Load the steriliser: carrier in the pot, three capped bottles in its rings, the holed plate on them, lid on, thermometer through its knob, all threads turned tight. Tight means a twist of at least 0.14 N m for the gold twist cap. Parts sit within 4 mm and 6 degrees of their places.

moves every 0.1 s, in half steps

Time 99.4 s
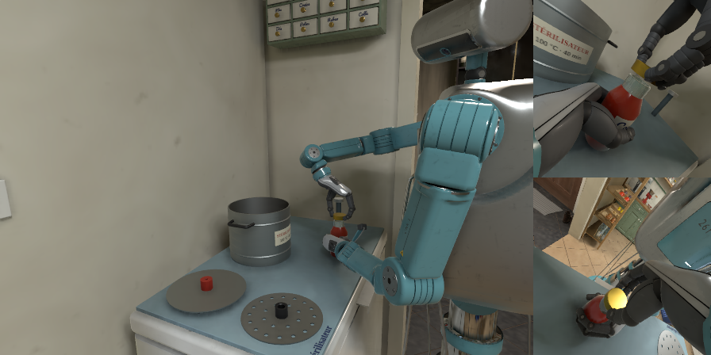C512 R559591511499600501577501436037t516520624i524572626m506571625e605532538 L563616517553528580583500444023t515473622i521434623m504436624e568587396

R499518498
R499516498
R499516498
R500516500500504500500t501521495
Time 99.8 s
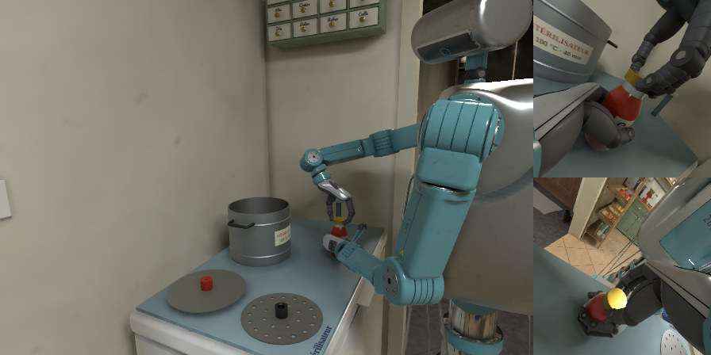C512 R559594510499600501577501436036t516519624i524572626m505570624e604534537 L563616517553528580583500444023t514473622i521434623m504436624e568587396

R500510500500522500500
R500506500500546500500t501524494i498487497m500493498
R500506500500566500500t503526493i498486497m500491498
R500506500500580500500t503528492i498485496m500491497e556506527
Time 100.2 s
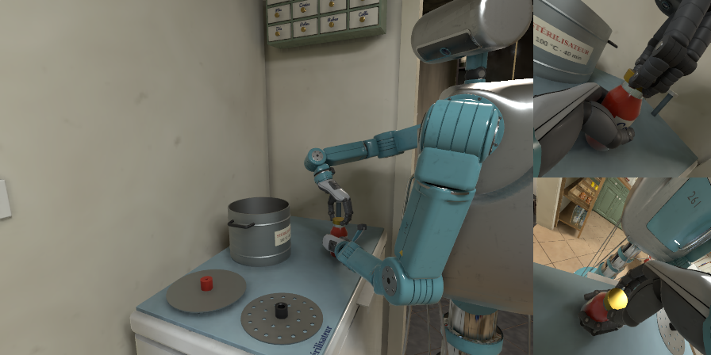C512 R558594510499600502549502413036t514520624i524571625m505570624e609535540 L563616517553528580583500444023t515473622i521434623m504436624e567587396

R498506501500592500500
R498506501498602501500
R499506502498606501500e589502532
R501506502500606500500
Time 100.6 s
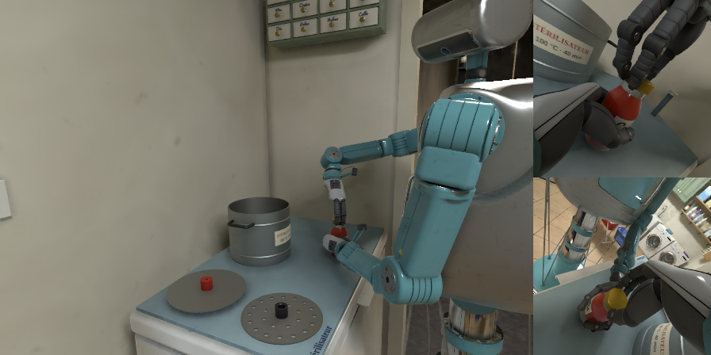C512 R558594511501600502480502402036t514520624i525571625m505570624e625536546 L563616517554528580583500444023t515473622i520434623m504436624e567587396

R499506502500606500500
R499506504498606501500
R501506504498600501500
R501506502500592500500
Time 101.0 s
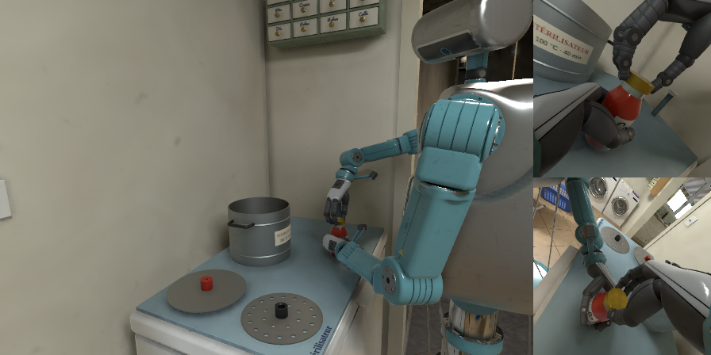C512 R558594511502600501420502440036t514520624i525571625m505570624e640534549 L563616517554528580583500444023t515473622i520434623m504436624e567587396

R501506502500588500500
R502506501500588500500 L501500502498500501500
R501506504500592500500
R501506504500598500500t505527493 L501500502500500500500
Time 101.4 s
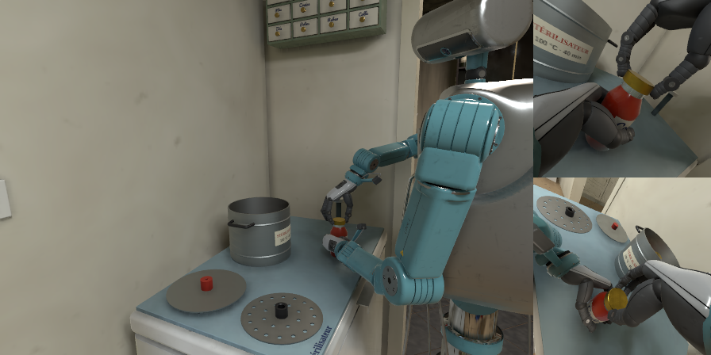C512 R558595512502600499400502500036t513520624i525571625m505570624e645537549 L563616517554528579583500444023t514473622i520434623m504436624e568587396

R501506504502602499500 Lm501510495
R501506504502598499500
R502504501502586501500
R502504501502572501500
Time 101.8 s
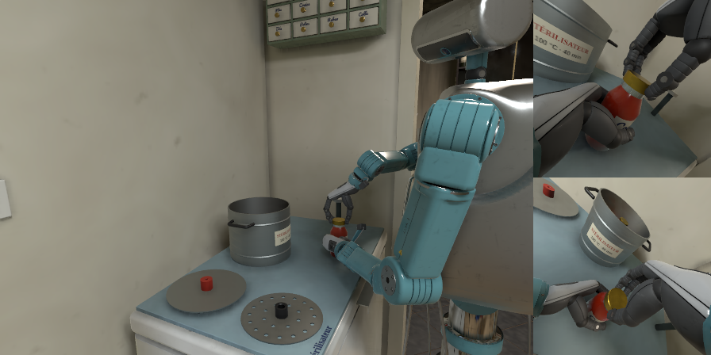C512 R558595512501600499420501560036t514520624i525571625m505570624e637547544 L563616517554528579583499444023t515473622i521434623m505437624e567587396

R501504502500554500500
R501504502499530498500
hold
hold
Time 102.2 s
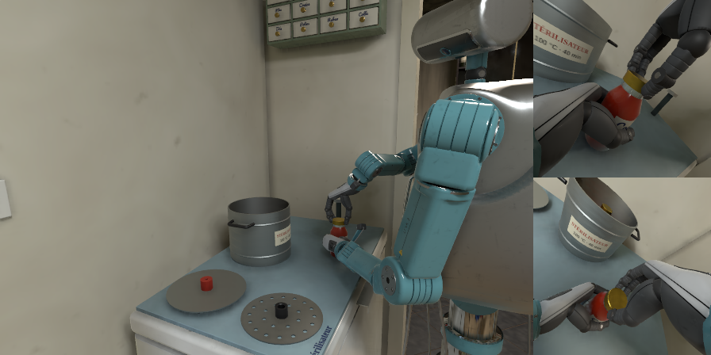C512 R559595512501600499433502574037t514519624i525571625m505570624e632551541 L563616517554528579583499444023t515473622i521434623m505437624e567587396

Rt504525494i498487497m500493498
Rt502511498i499494499m500497499
Rt500499500i500501500m500501500
Rt500499500
Rt500499500i500502500m500502500
Rt500499500i500502500m500502500
Rt500497500i500504500m500504500
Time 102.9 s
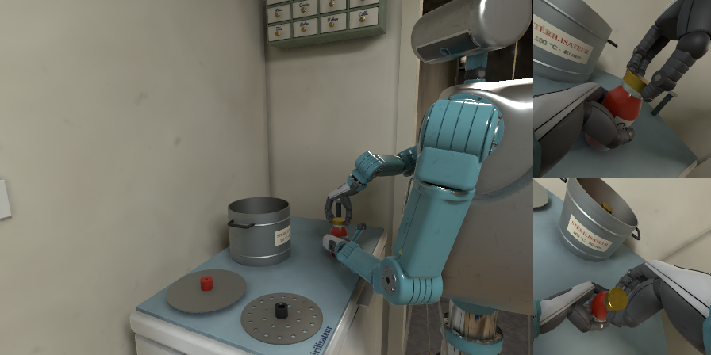C512 R559595512501600499433502574042t514517624i525574625m505573624e632552541 L563616517554528580583500444023t515473622i521434623m505437624e567587396

Rt501495500i500506500m500507501
Rt501497500i499505500m501505501
Rt501499500m501504501
hold
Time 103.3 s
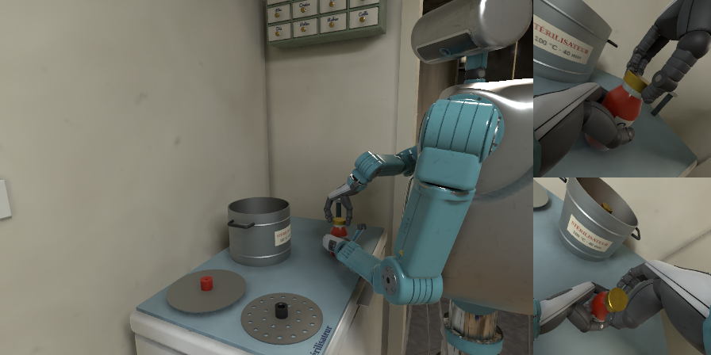C512 R559595512501600499433502574050t515513624i524579625m506579625e632552541 L563616517554528580583500444023t515473622i521434623m505437624e567587396

R500500500500484500500t500501500
R498500501500460500500
R498500501500438500500e545462526
R500500500500424500500
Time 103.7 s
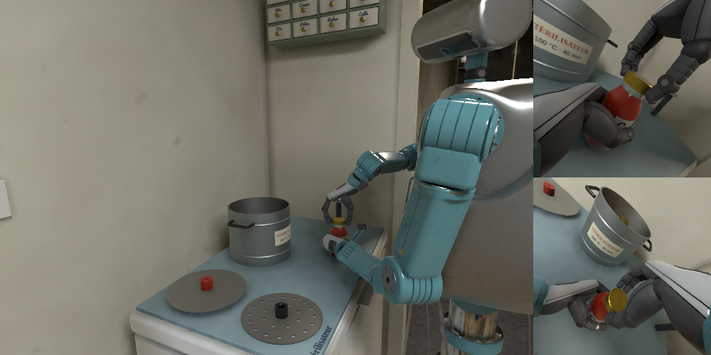C512 R558595512502600499413502549050t515514624i524579625m506579625e637548544 L563616517554528580583500444023t515473622i521434623m505437624e567587396

R499502498498412501500
R499502498498402501500 L500502500
R499500498498402501500e523448520
R498498499498408501500 Lt504478494
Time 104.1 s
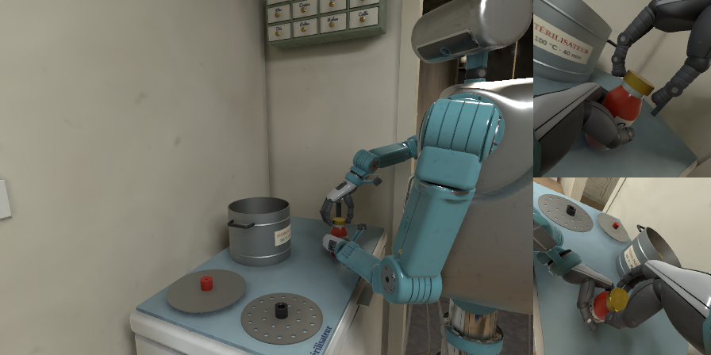C512 R558596511503600501402503483050t515514624i524579625m506579625e645538548 L563616517554528580583500444023t515473622i521434623m505437624e567587396

R498498501498412501500
R498498501499414502500
R499500498499412502500
R499500496500406500500
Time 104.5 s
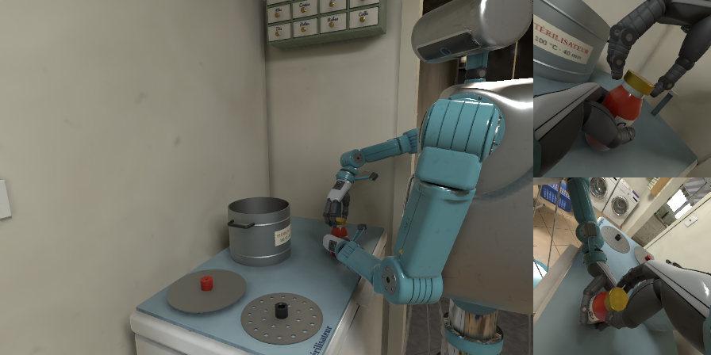C512 R558595511501600501431502428050t515514624i524579625m506579625e641533550 L563616517554528580583500444023t516473622i521434623m505437624e567587396

R499500496500398500500e433502491
R501500496498394501500
R501500498498394501500
R503500497500394500500
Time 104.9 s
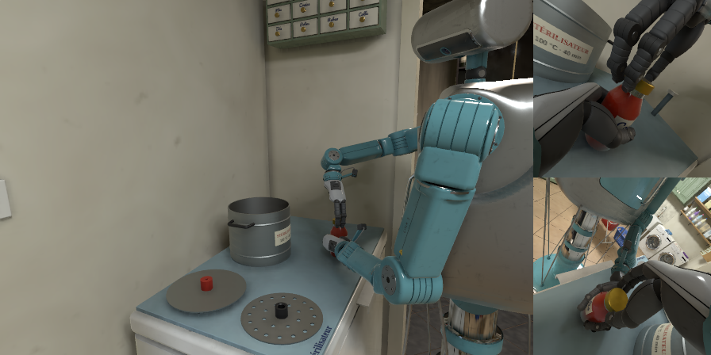C512 R558595511500600501499501400050t515514624i524579625m506579625e625534547 L563616517554528580583500444023t516473622i521434623m505437624e567587396

R503500497500396500500
R502500499502402499500e419488468
R502500499502412499500
R502500501502426499500e446482474
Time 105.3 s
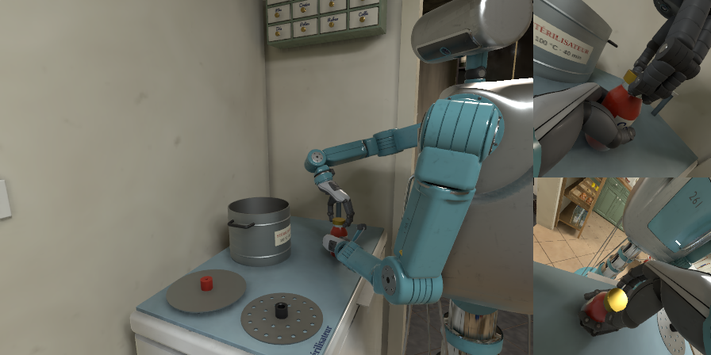C512 R559595510499600500562501421050t515514624i524579625m506579625e609533540 L563616517554528580583500444023t516473622i521434623m505437624e567587396

R502502501500442500500
R501500502500466500500
hold
R500500500502498499500
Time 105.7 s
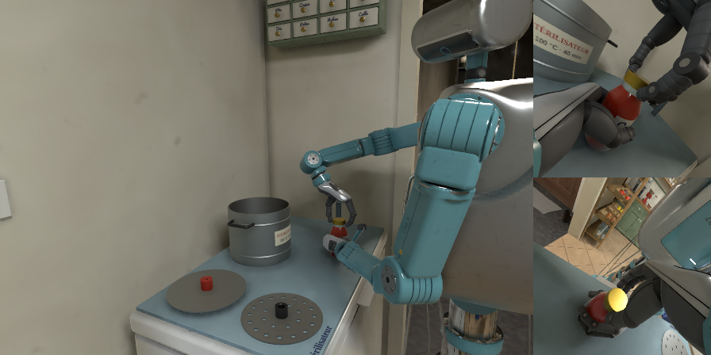C512 R559595510499600500577501436050t515514624i524579625m506579625e604532537 L563616517554528580583500444023t516473622i521434623m505437624e567587396

hold
hold
Rt500505500i500495500m500495500 Lt502478494m500510495
hold
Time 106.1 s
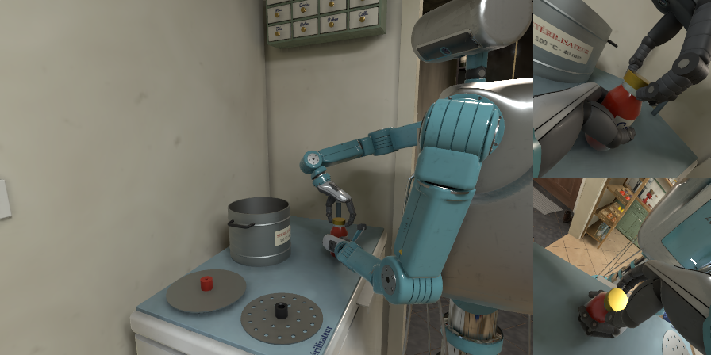C512 R559595510500600501577501436046t515516624i524577625m506577625e604532537 L563616517554528580583500444023t516473622i521434623m505437624e567587396

Rt500505500i500495500m500495500
Rt500499500i500495500m500495500
Ri500495500m500495500
Ri500495500m500495500
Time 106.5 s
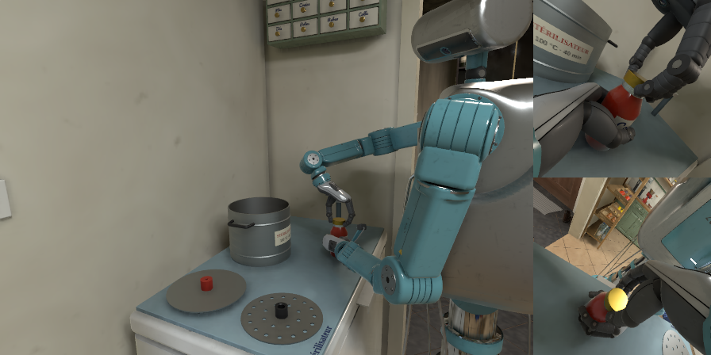C512 R559595510500600501577501436041t515515625i524572626m506571625e604532537 L563616517554528580583500444023t515473622i521434623m505437624e567587396

Ri499500500m500495500
Ri500501500m500495500
Rt501510499i499495499m500497499
Rt501519497i499491498m500494497
R500500500500510500500t501514498i500493499m500496498
R500500500500530500500t501515498i500493499m500494498
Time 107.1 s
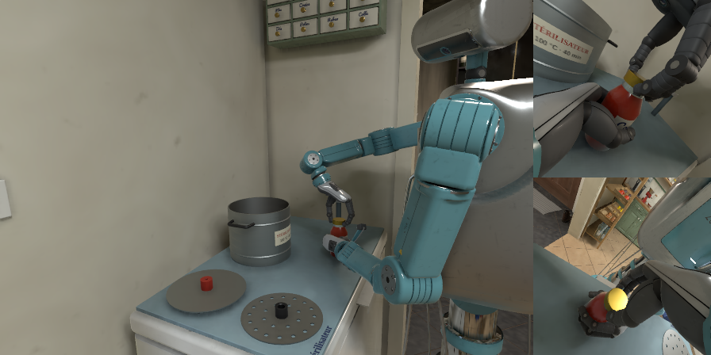C512 R559595510500600501575501434037t514517624i524570625m507569625e604532537 L563616517554528580583500444023t516473622i521434623m505437624e567587396

R500500500500552500500t502517497i499491498m499492497
R498500501498568501500t502519497
R498502501499578502500e559502530
R498500501501588502500
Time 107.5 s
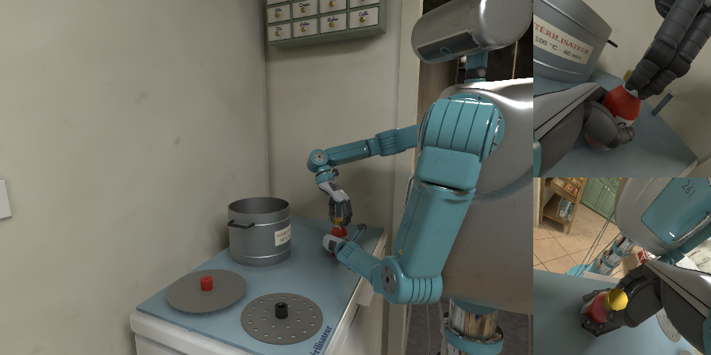C512 R558595510499600501539501408037t514517624i524570625m506569625e613533542 L563616517554528580583500444023t515473622i521434623m505437624e567587396

R499500502500596500500t503520496i499490498m500491497
R499502502498598501500t503522495i499489497m500490496
R499502502498598501500t504525494i499488497m500489496e583492525
R501500502500598500500t504526494i498487497m500488496
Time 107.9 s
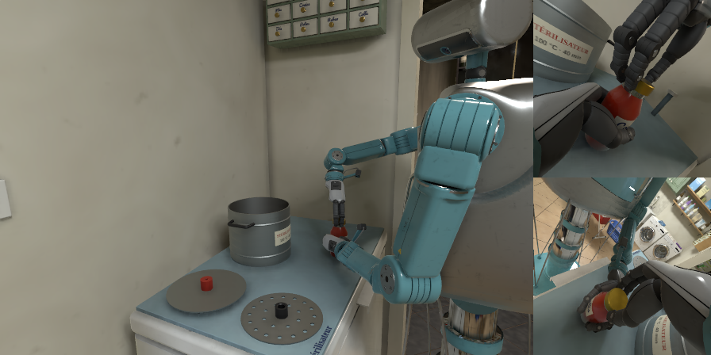C512 R558595511500600501470501405036t514518624i524570625m506569625e630533548 L563616517554528580583500444023t515473622i521434623m505437624e567587396

R501500502500596500500
R501502502501592502500
R502502501501588502500e547502503
R502500499498586501500e544534493
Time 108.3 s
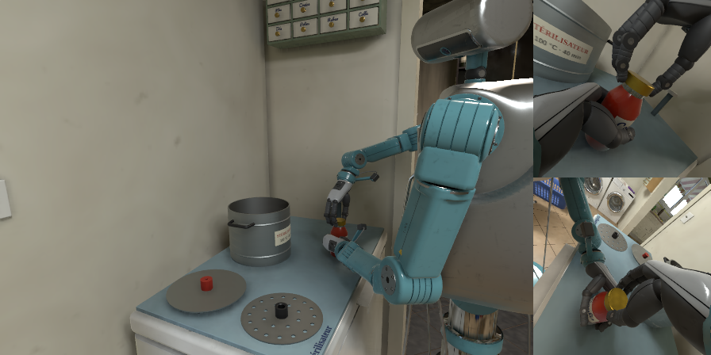C512 R558596511501600501417501444036t514518624i523570625m507569625e642531550 L563616517554528580583500444023t515473622i521434623m505437624e567587396

R500502500498588501500e535560483
R501502502500594500500
R502500501502596499500
R501500502502594499500
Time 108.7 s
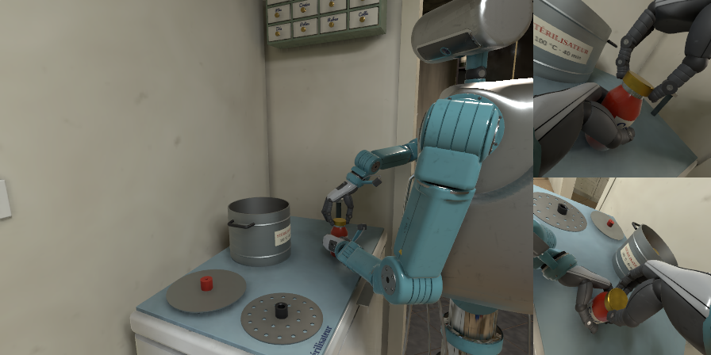C512 R558596511501600499400501506036t514518624i523570626m507569625e646542547 L563616517554528580583500444023t515473622i521434623m505437624e567587396

R501500502502588499500
R502500501502578499500
R502500499502566499500
R502500499502554499500t507525494m499487495e455522482
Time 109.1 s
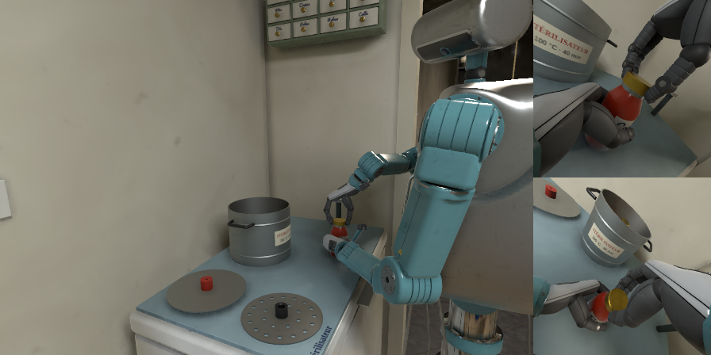C512 R558596512500600499419501558036t511518624i524570626m507570625e638551542 L563616517554528579583500444023t515473622i521434623m505437624e567587396

R502500499502544499500
R502500499502528499500t510525494
R500500500
R500500500501504498500
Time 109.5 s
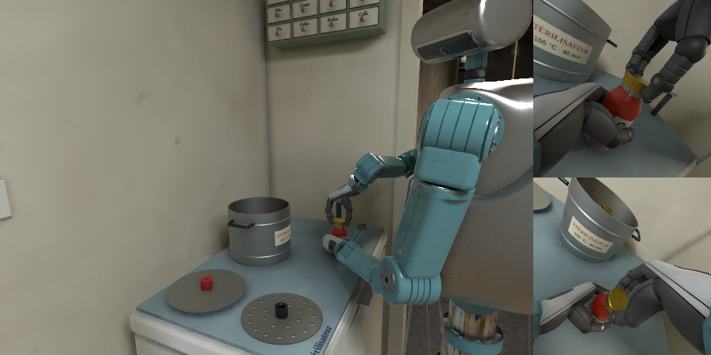C512 R558596512499600499432500573036t510519624i524570626m507570625e633553540 L563616517554528579582500443023t515473622i521434623m505437624e566587396

Rt511525494i498487496
hold
Lt502488497i500508498m500506497
Rt512525494 Lt500499500i500501500m500501500
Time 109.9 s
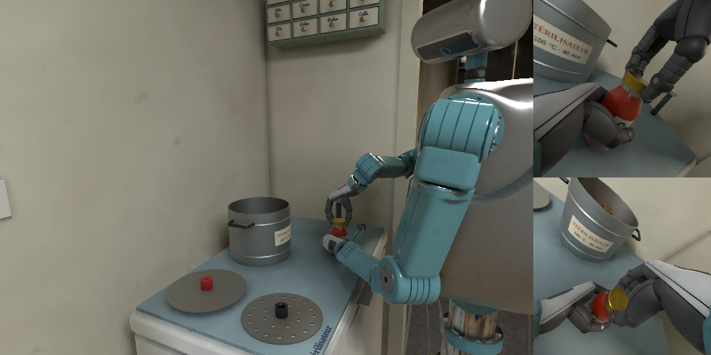C512 R558596512500600500432500573036t511519624i525569625m506569625e633554540 L563616517554528579582500443023t514473622i521434623m505437624e566587396

Lt500501500i500499500m500499500
Lt500501500i500498500m500498500
Lt500501500i500498500m500497500
Lt500501500i500498500m500497500
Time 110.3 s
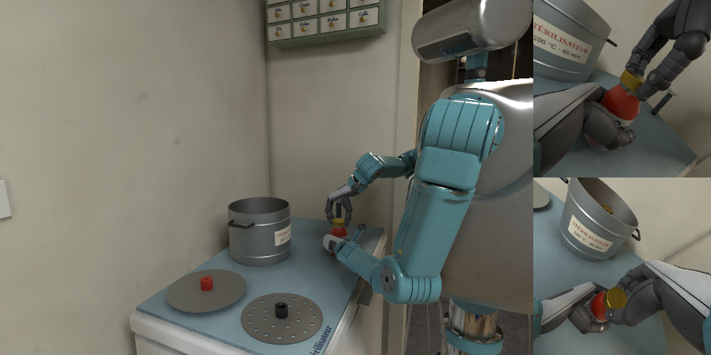C512 R559596512500600500432500574036t519518625i524570625m506567625e632554540 L563616517554528579583500444028t514476623i521431624m505435624e567587396

Lt500509501i500491501m500487501
Rt501526493m500491496 Lt501518501i500482501m500483501
R500500500t499520496i498489497m500494498 Lt501522501i500476501m500482501
Rt498518496m500495498 Lt501520501m500480501
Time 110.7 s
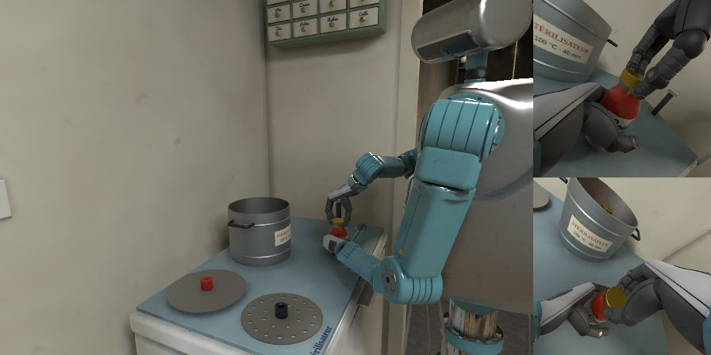C512 R558596512500600500433500574036t521518624i524571625m506567624e632554540 L563616517554528579583500444060t515491624i521414625m505419625e567587396

Lt501515501i500484500m500479500
Rt498518497i499489498 Lt500510500
hold
hold
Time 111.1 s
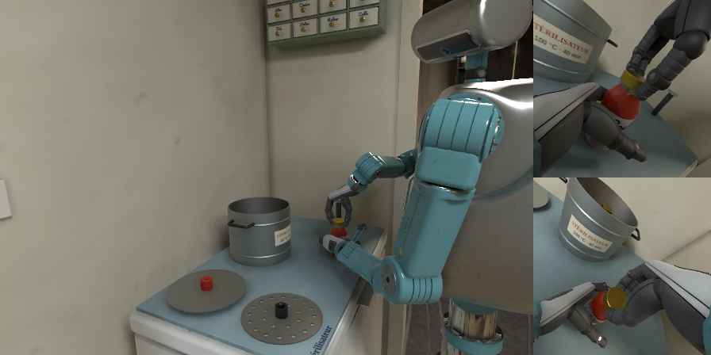C512 R558596512500600500433500574037t518518625i524571625m506568625e632554540 L563616517554528580583500444094t515507624i521398625m504399625e567587396

Lt500501500
Lt500501500
Rt499518496m500493498
R500498500
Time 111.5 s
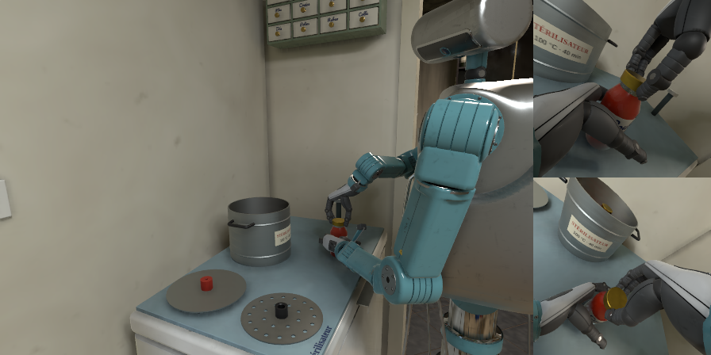C512 R558596512500600500433500574037t517518625i524571626m506568625e632554540 L563616517554528580583500444095t515508624i521398625m504398625e567587396

R500488500
R500468500
R500438500t500520496i498488497m500491497
R500408500t501523494i498487496m500490496e475464514
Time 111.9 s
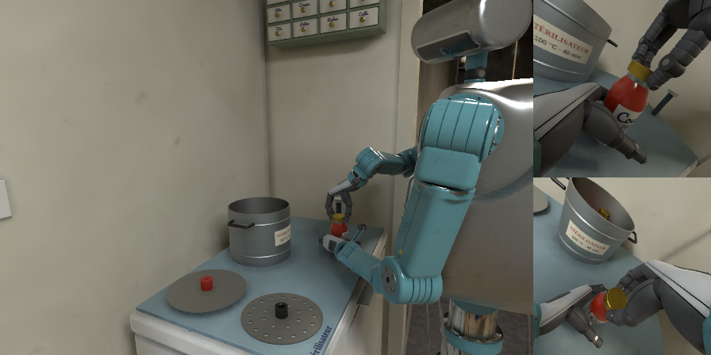C512 R559590512500600500433500574036t516518624i524571626m506569625e631552540 L563616517554528580583500444095t515508624i521398625m504398625e567587396

R500386500t501525494i498485496m500489496e466450519
R498372501i498486496e458418527
R494368500e455386530
R483366505500498500500e462364528
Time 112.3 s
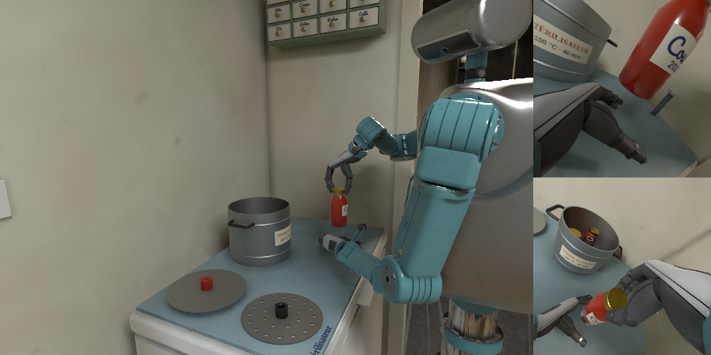C512 R558565512500600500433500574036t515518624i524570625m506568625e623536545 L563616517554528580583500444095t515508624i521398625m504398625e567587396

R458382513499496498500e467364516
R423410523499494498500e465388500
R395440531500490500500e459430487
R378470539501488502500e449470478
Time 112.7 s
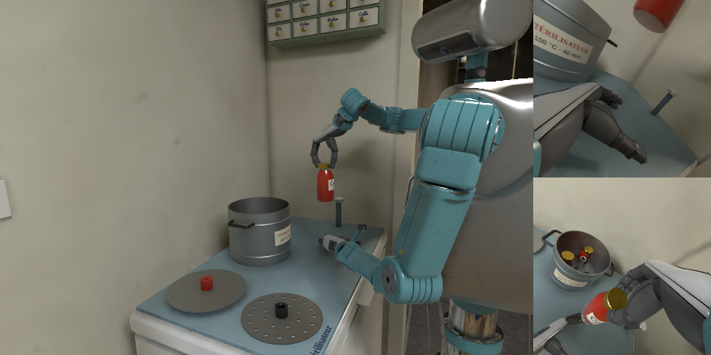C512 R544546516501600500429501571036t515518624i524570625m506568625e615513546 L563616517554528580583500444095t515508624i521398625m504398625e567587396

R372490540501488502500e441490470
R370498541501488504500
R378500539501488504500
R393502532501490504500
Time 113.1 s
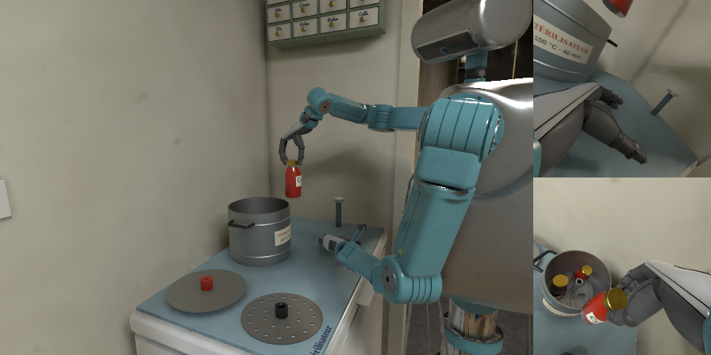C512 R518544524501600499423501564036t515518624i524570625m506568625e602512539 L563616517554528580583500444095t515508624i521398625m504398625e567587396

R414502526503492503500
R439504520502494501500
R462508513
R483512505501498502500
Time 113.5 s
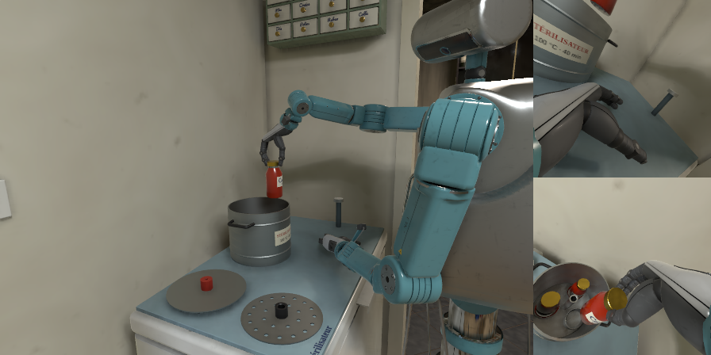C512 R504546528501600500421501561036t515518624i524570625m506568625e593512531 L563616517554528580583500444095t515508624i521398625m505398625e567587396

R494512502
R498508501
hold
hold
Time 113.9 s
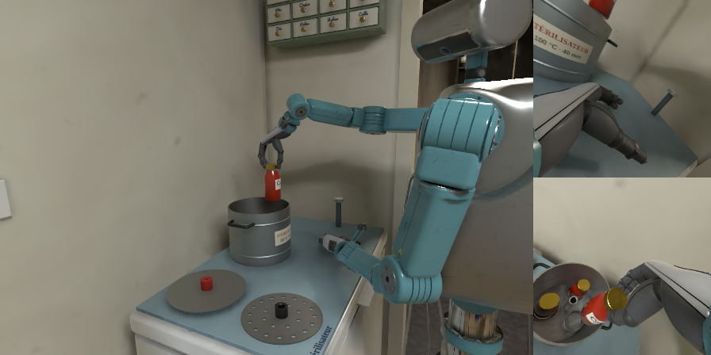C512 R503548529500600500420500561036t515518624i524570625m506568625e593513531 L563616517554528580583500444095t515508624i521398625m505398625e567587396

R502498499
hold
hold
hold
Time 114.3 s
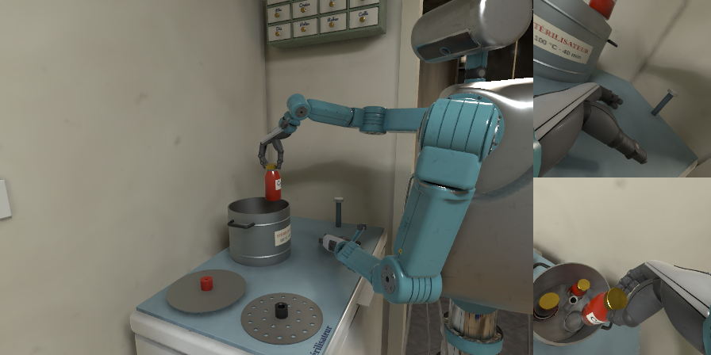C512 R503548529500600500420500561036t515518624i524570625m506568625e593513531 L563616517554528580583500444095t515508624i521398625m505398625e567587396

hold
hold
hold
hold
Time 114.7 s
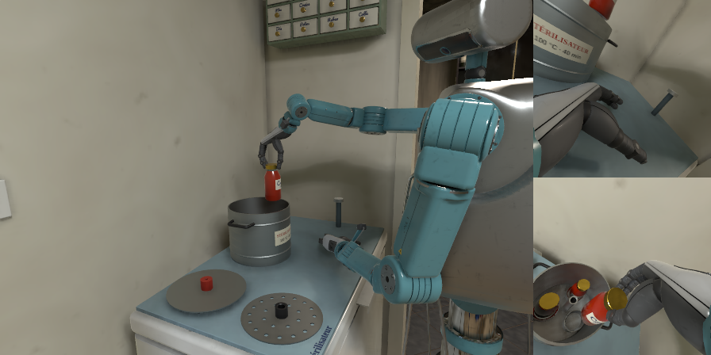C512 R503548529500600500420500561036t515518624i524570625m506568625e593513531 L563616517554528580583500444095t515508624i521398625m505398625e567587396

R500518500 L487488479t500496500i500506500m500505500
R501540502 L472476456t500490500i500511500m500511500
R501564502 L454468430t500489500i500512500m500513500
R501576502 L441462415499502502500t500489500i500512500m500512500
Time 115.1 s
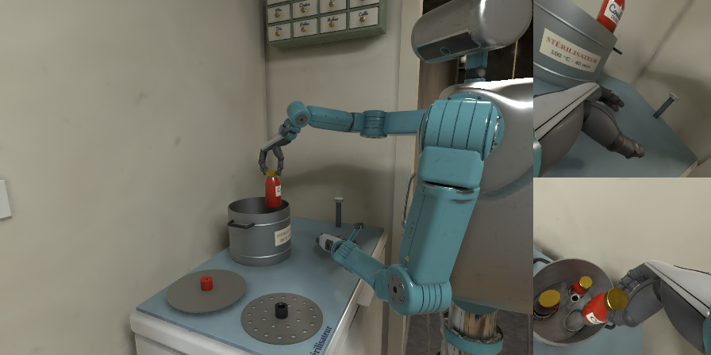C512 R503556529500600500420500561036t515518624i524570625m506568625e593517532 L557612509554528580583500444077t515500625i521408625m505408625e568588388

R501588502 L433464401495504506500t500490500i500506500m500505500e457498404
R500590500 L432470397493506506500t500496500i500505500m500505500e439488399
R500588500 L431482393492506507500t500496500e430476400
R500580500 L429488394488508510500i500503500m500502500e425462403
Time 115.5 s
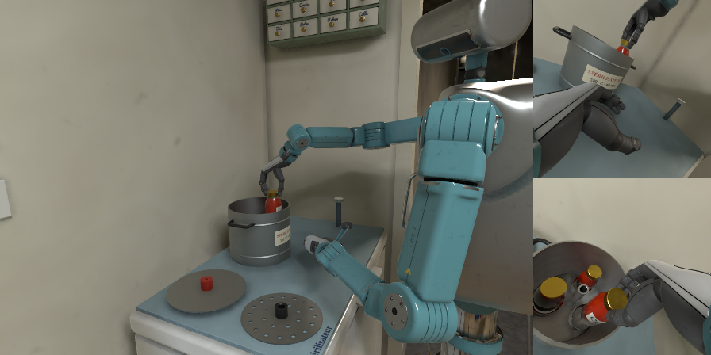C512 R503575529500600500420500561036t515518624i524570625m506568625e594527531 L543606487555535576581500442062t515492625i521416625m505415625e557586367

R500562500 L429494394487510512500t500489500i500508500m500503500e418448406
R499548498 L427498396487510512500t500499500i500501500m500501500e412434409
R499538498 L427502395487510512500e419422416
R500532500 L427502395485510513500i500496500e435420423
